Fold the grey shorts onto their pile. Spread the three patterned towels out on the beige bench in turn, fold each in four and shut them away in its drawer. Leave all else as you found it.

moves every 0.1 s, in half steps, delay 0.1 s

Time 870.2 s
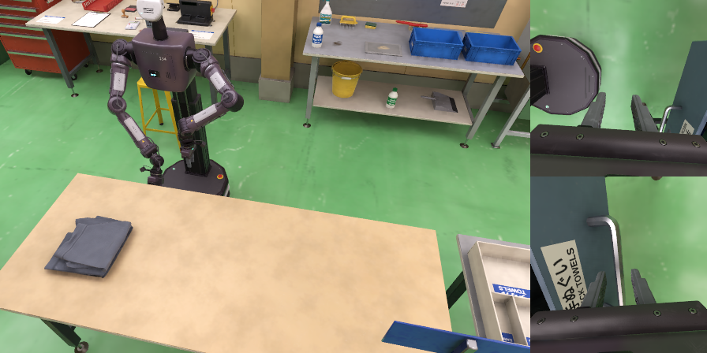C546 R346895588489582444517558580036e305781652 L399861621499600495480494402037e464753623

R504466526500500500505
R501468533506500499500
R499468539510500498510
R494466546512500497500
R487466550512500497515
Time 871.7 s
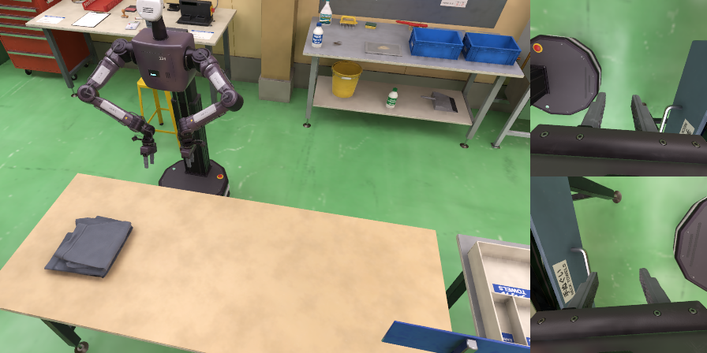C546 R336870627493593463518538591060e270770661 L399860621499600494480494402037e464753623

hold
hold
hold
hold
hold
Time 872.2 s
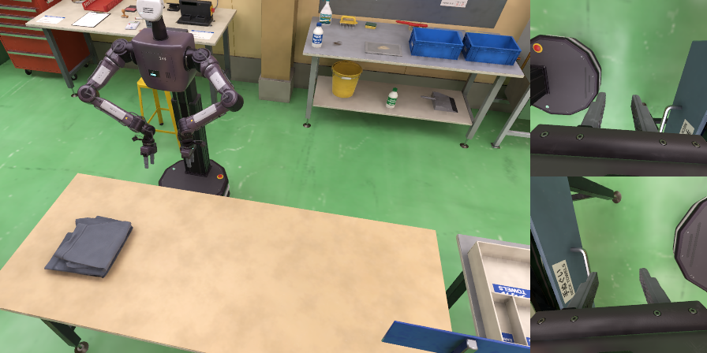C546 R336871627493593463518538591060e270770661 L399861621499600494480494402037e464753623

hold
hold
hold
hold
hold
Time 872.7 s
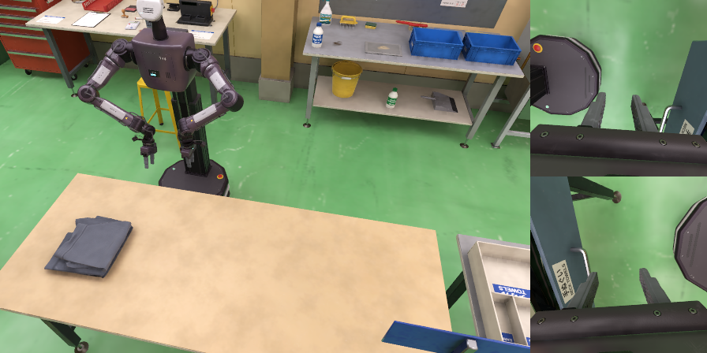C546 R336871627493593463518538591060e270770661 L399861621499600495480494402037e464753623

done
